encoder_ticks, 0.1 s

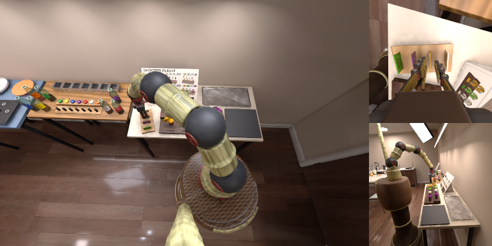R joints -22 39 48 54 0 39 -61, 650 247 66, 0 0 -100, 99 -14 0, 22. Torso joints 429. Camera 39 173 1038, 40 -17 -90, -37 -93 1
1802,2490,2599,2657,2051,2487,1359,22,429

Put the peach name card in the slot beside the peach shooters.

1802,2497,2599,2654,2050,2485,1360,0,429
